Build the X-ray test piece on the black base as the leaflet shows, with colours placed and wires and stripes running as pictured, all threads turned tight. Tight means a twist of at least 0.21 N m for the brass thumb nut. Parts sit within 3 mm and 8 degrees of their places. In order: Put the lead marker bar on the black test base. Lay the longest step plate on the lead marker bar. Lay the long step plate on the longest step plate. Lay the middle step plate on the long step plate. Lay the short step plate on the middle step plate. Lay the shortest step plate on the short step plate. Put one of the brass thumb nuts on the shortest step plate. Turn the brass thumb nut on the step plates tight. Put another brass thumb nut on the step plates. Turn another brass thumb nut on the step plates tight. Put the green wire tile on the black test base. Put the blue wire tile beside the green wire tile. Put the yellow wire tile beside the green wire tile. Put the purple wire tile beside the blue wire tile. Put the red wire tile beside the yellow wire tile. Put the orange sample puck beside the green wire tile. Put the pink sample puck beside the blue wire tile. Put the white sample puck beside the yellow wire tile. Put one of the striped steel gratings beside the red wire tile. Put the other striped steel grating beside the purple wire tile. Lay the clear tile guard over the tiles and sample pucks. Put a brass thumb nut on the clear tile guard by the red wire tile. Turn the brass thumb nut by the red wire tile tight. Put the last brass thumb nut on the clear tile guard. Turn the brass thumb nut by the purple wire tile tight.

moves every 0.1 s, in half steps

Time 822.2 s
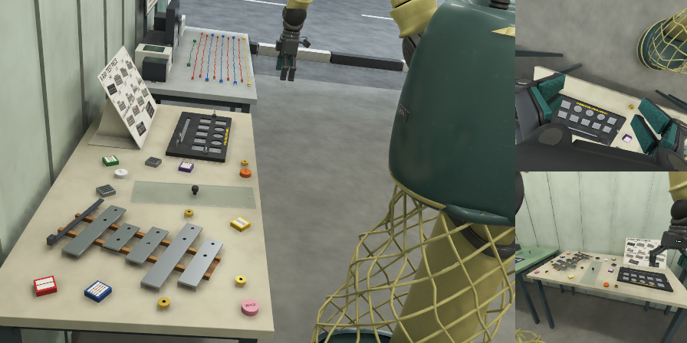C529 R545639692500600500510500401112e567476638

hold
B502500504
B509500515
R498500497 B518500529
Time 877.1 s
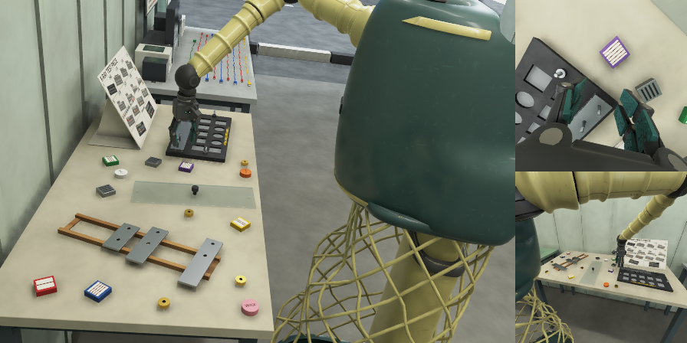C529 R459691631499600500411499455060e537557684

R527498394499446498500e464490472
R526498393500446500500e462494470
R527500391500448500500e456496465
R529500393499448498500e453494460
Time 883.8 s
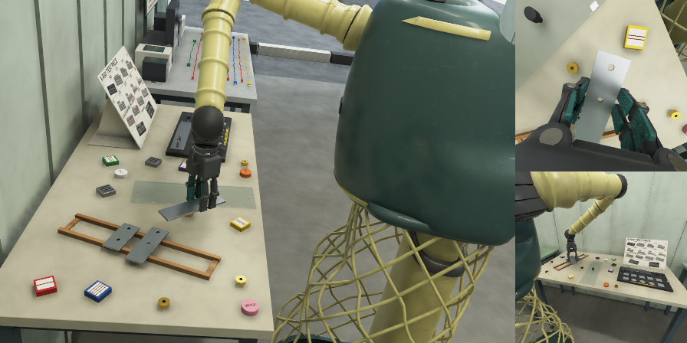C529 R486684531500600500561500421050e492550624

R472498604500554500500e541492588
R472498604501554502500e545496590
R473498606501554502500
R473496606500554500500
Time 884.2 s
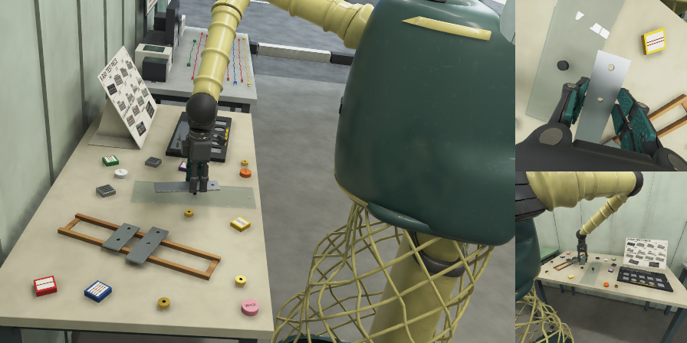C529 R479684554500600500524500403050e502549643

R473496606500554500500e553498578
R472496604501554502500e555502576
R475498605501554502500e555502569
R473498606500554500500e555502566
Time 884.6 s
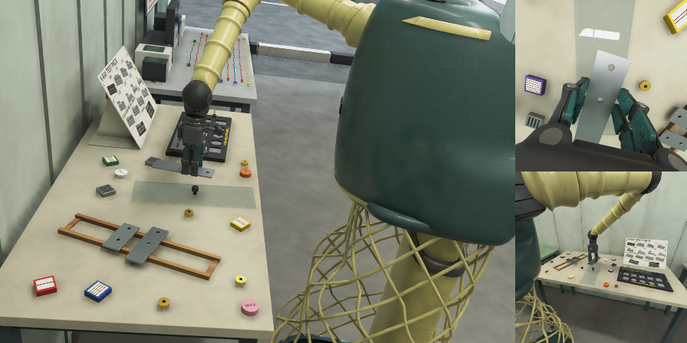C529 R473684577500600500483500401050e513549660

R473498606500554500500e555500559
R472496604503554501500e552502554
R474496603503554501500
R472496604501554502500
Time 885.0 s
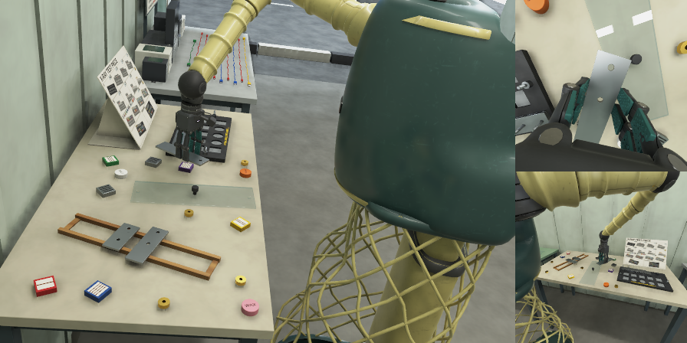C529 R468684597501600500449500414050e525550673

R472498604501554502500e547506540
R473496606503554501500e545508537
R473496606503556501500e543508534
R472494604501554502500e536508528
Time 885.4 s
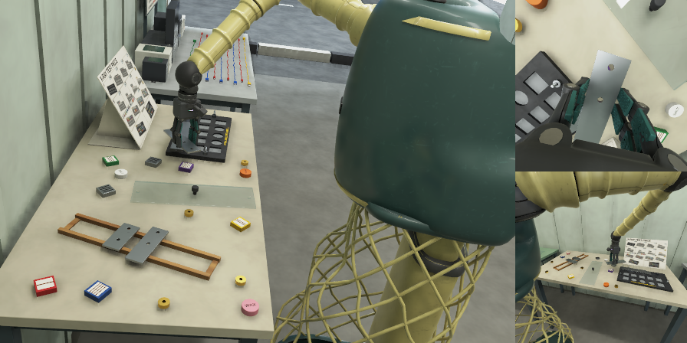C529 R462684620501600499419500442050e535552681

R472496601501554502500e535508527
R474496600503552501500e529506521
R477500593503548501500e524508517
R478500581503542501500
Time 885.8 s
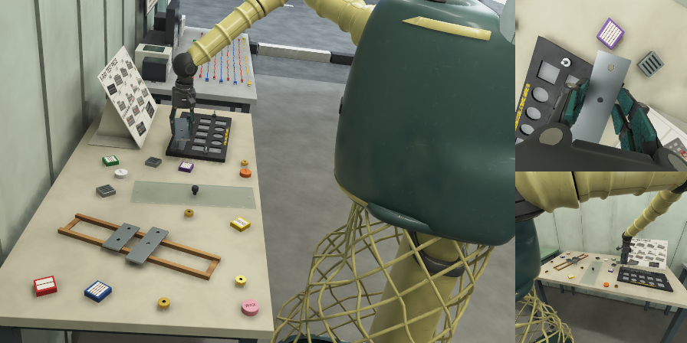C529 R455684645501600499401500483050e542554686

R485508559503530501500
R490512536503520501500
R497514517503510501500
R498510504501504502500
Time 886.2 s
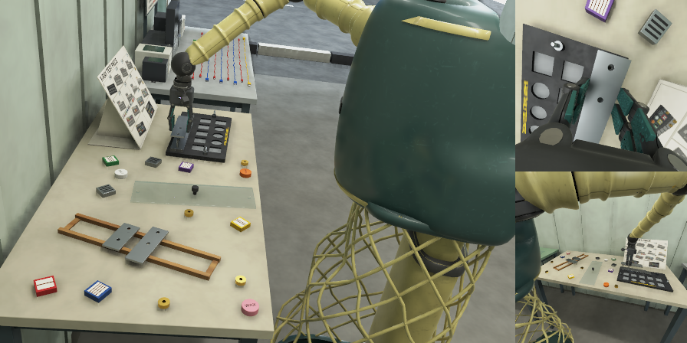C529 R452688654501600499400501500050e542556687

R500506500
hold
R501496497
hold
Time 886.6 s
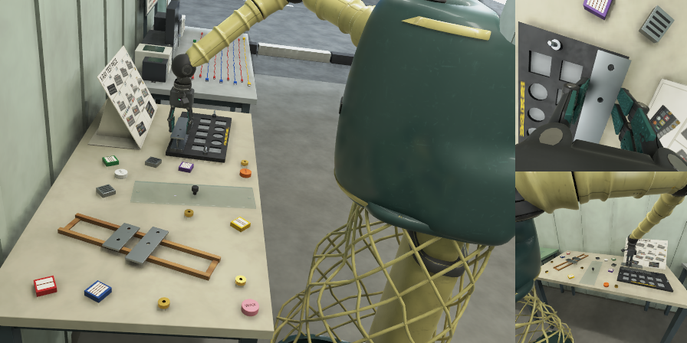C529 R452689655500600499400500501050e542557687

hold
hold
hold
hold
R501494497
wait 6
R502498499
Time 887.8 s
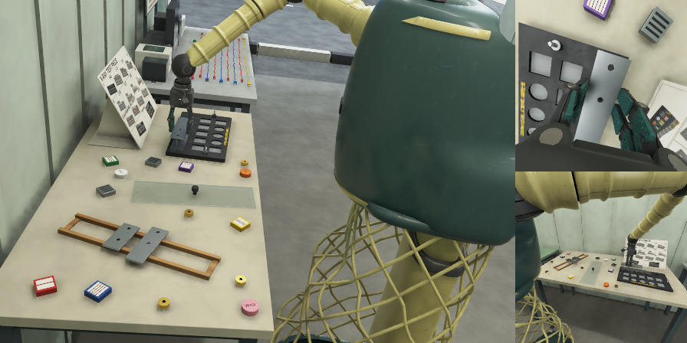C529 R452689654500600499400500501050e542557687

R500502500
R501506502
R501506502e498510501
R500506500
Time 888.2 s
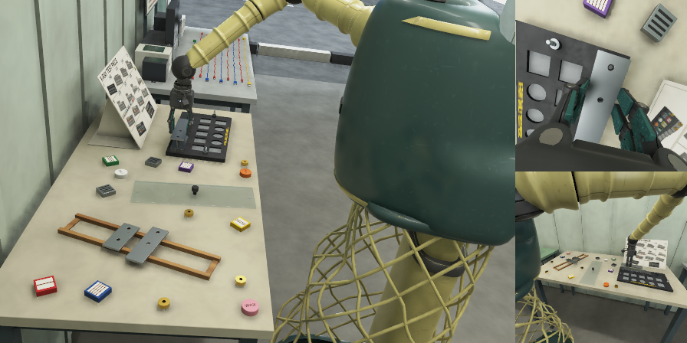C529 R452690655500600499400500501050e541558687

R500506500
R501508497
R501508497
R501508497
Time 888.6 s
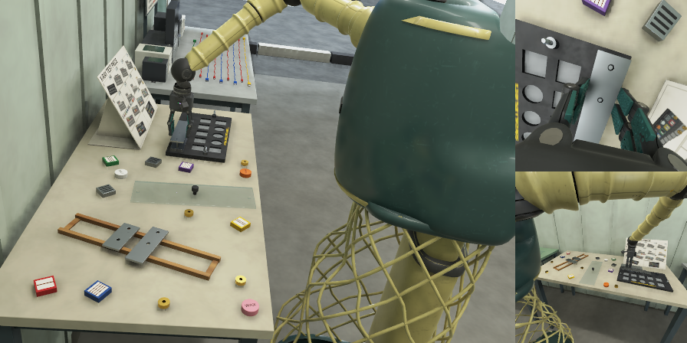C529 R452693655500600499400500501050e541559686

R502506499
R502506499503498501500
R501506497
R501506497
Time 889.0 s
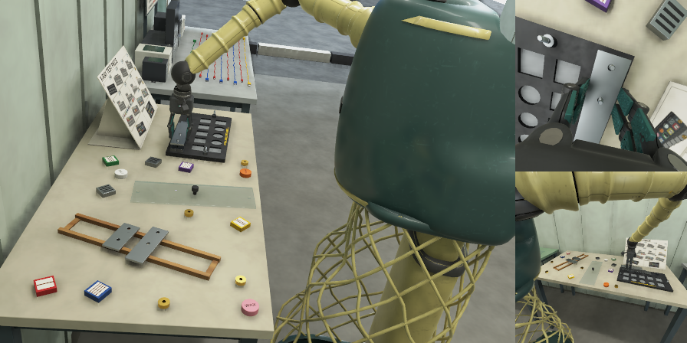C529 R452695655500600500400500500050e539560686

R501506497
R500508500
R500508500
R501508497
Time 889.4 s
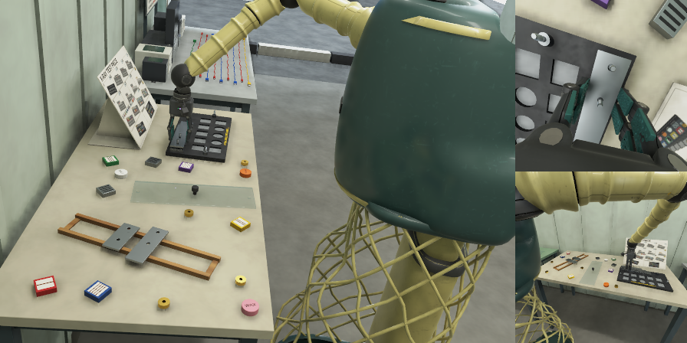C529 R452698655500600500400500500050e538561685

R501506497
R502502499
hold
hold
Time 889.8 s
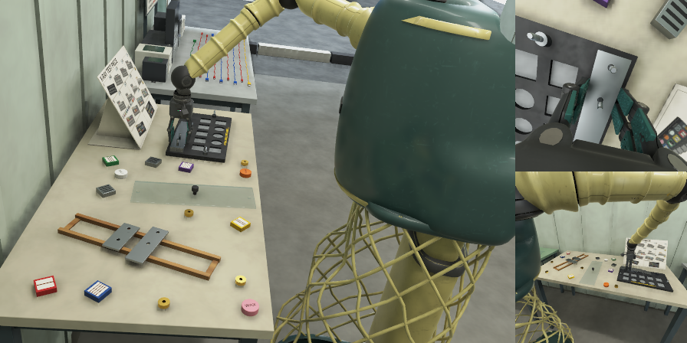C529 R452699655500600500400500500050e538562685

hold
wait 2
R499500498500500500510
hold
hold
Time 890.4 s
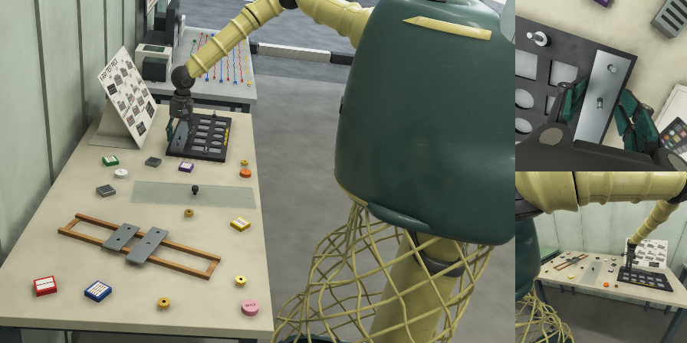C529 R452699655500600500400500500060e538562685

R502500499
Re501506502
hold
hold
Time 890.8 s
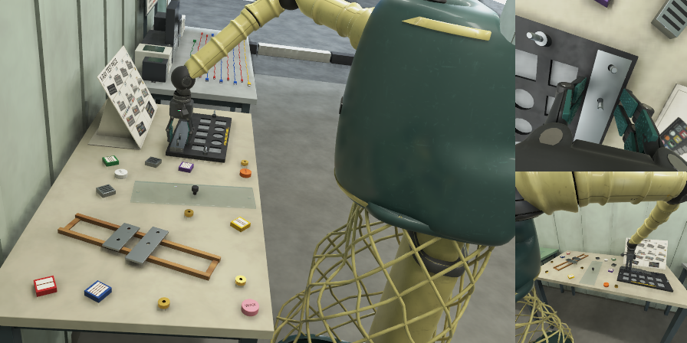C529 R453700655500600500400500500060e538563685

hold
R501486497
R500474493500498500500
R499466481500490500500
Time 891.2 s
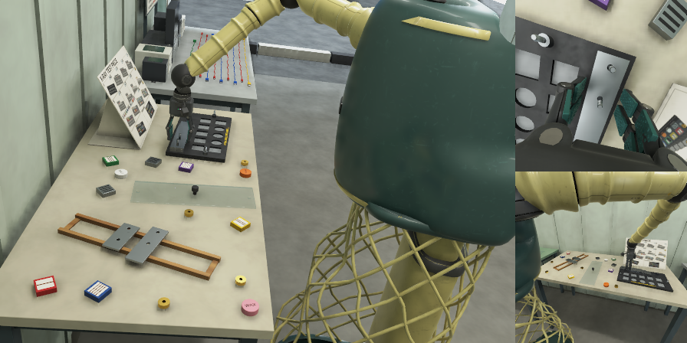C529 R452697654500600500400500499060e539561685

R501464463500482500500e502482499
R501470438500468500500e493484493
R502482418500456500500e475490481
R502494404502448499500e465492473
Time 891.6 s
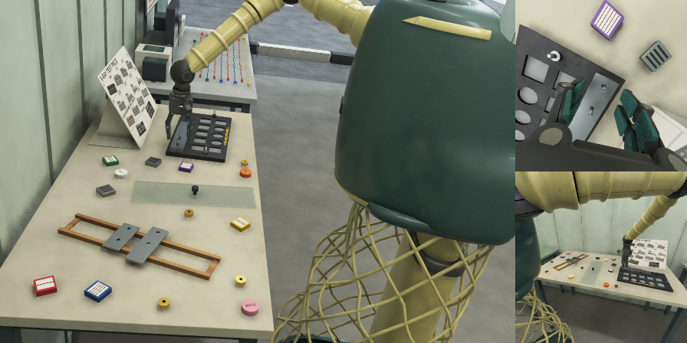C529 R453691642500600500403499477060e537557684

R501498395502444499500e460496469
R503498391499442498500
R504498393499442498500
R503500394500442500500e452500458
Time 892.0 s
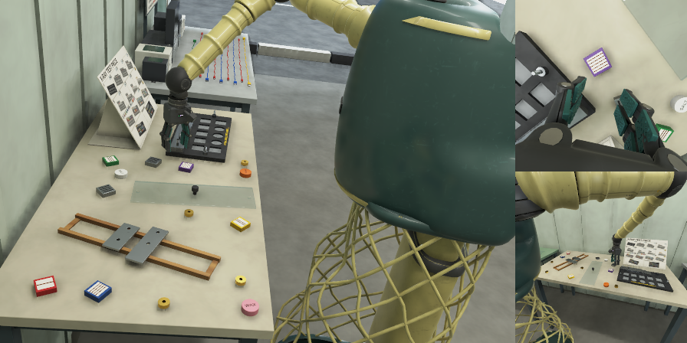C529 R453691620500600500422500438060e527556675

R501500392498442501500e455504458
R503500394497442499500e451504453
R503498394500444500503e451500449
R503500394500444500503e451500446
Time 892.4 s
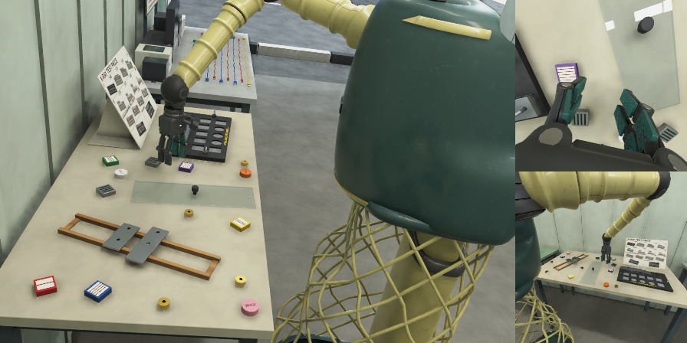C529 R454691597500600500455500411062e516556665

R501500392500442500500e452502443
R501496392498442501500e452504441
R504500393499442498500e453506438
R503500394499442498500e454510437
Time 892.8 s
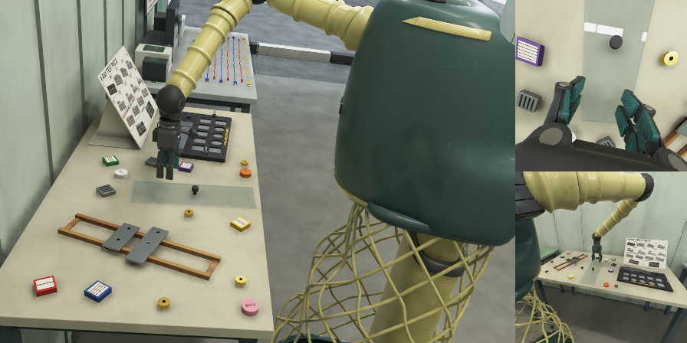C529 R455691574500600500498500400063e505557652

R501498392498444501500e455506431
R503500394498444501500e458508432
R503500394500442500500e460510431
R503500394500442500500e461512425
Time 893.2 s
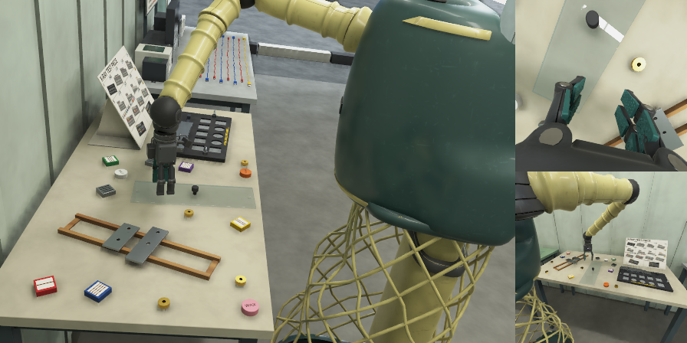C529 R455691551500600500540500408063e496559636

R501498392498442501500e464510423
R503500394498442501500e468512425
R503498394500444500500e469514419
R501498395500444500500e472516420
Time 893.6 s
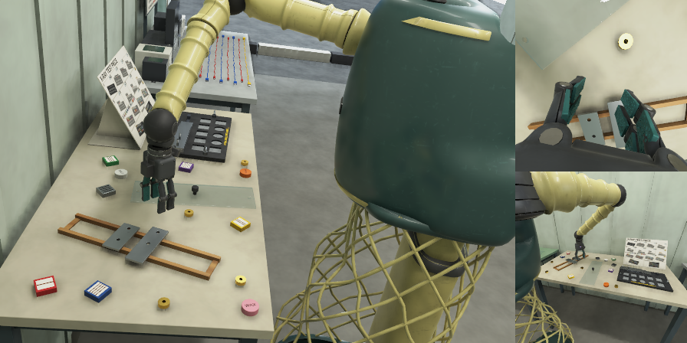C529 R456691527500600500575500434063e488562619

R501500400498446501500e476516422
R502500411498452501500e482514435
R503500427500460500500e486516444
R502498450500474500500
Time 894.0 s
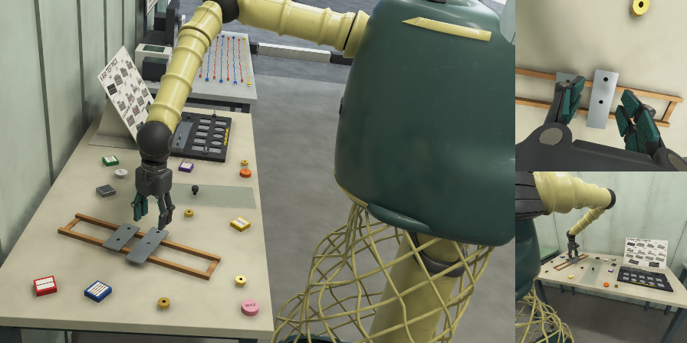C529 R456691508500600500594500465063e484565604

R500500471498484501500
R499500488
hold
hold
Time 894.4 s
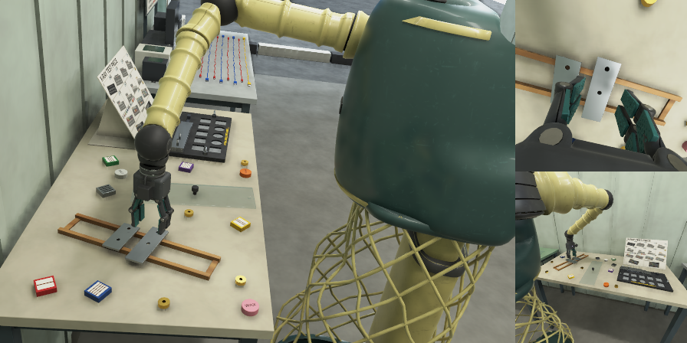C529 R456691504500600500596500472063e483566601

hold
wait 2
R501502502
hold
hold
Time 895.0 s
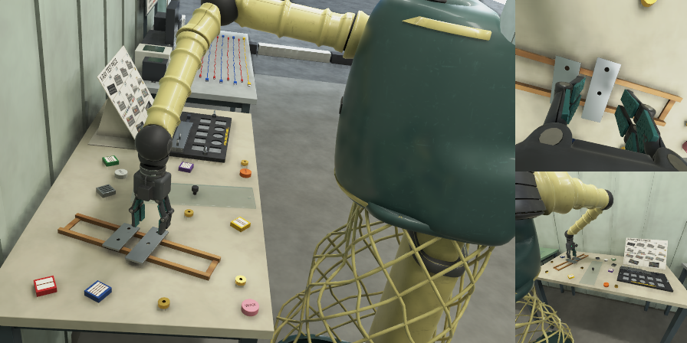C529 R456691504500600500596500472063e483566601

hold
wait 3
R500516500
R501532497
R501546497e497534492
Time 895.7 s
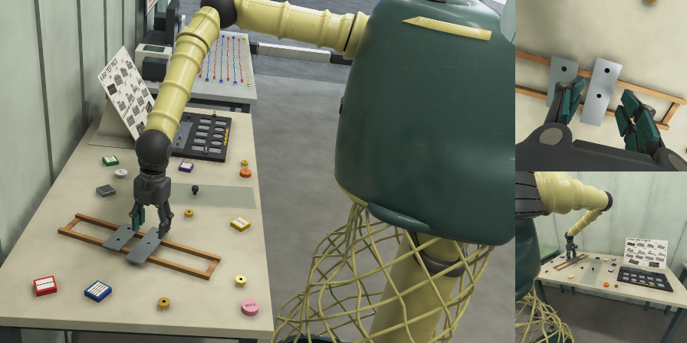C529 R456696504500600500596500472063e483568600

R501548497e497538492
R500540500e495528493
R500526500e498520494
R500512500
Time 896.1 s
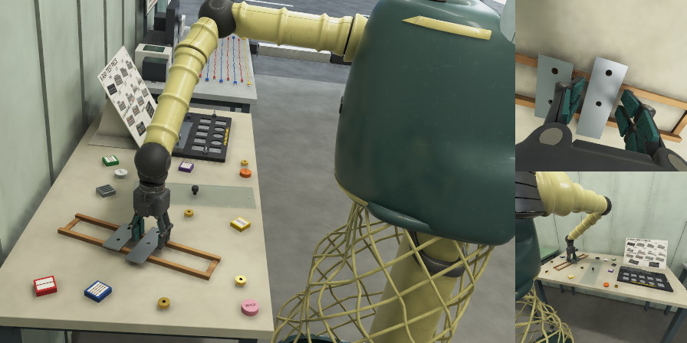C529 R456703504500600500596500472063e483575598

R500504500
hold
R501500502500500500475
hold
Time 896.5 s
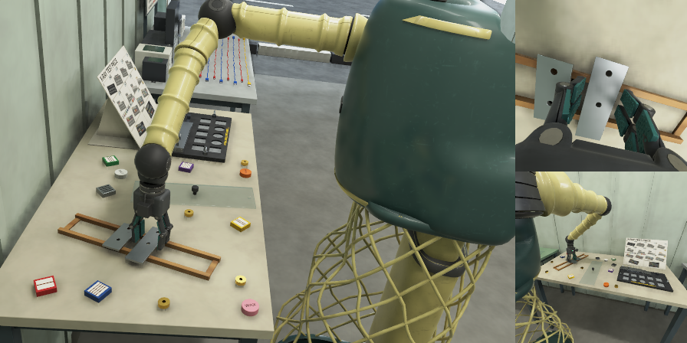C529 R456704504500600500596500472062e483575598

hold
hold
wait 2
R499486498
R500470500
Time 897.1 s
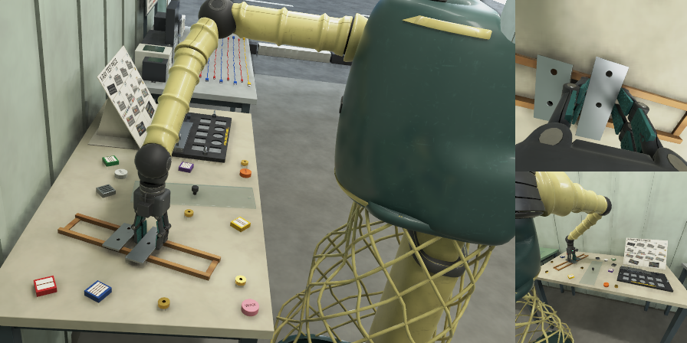C529 R456703504500600500596500472050e483574598

R501446504500504500500e504460517
R500426514500510500500e508450529
R500424536500520500500e512450545
R498436557500532500500
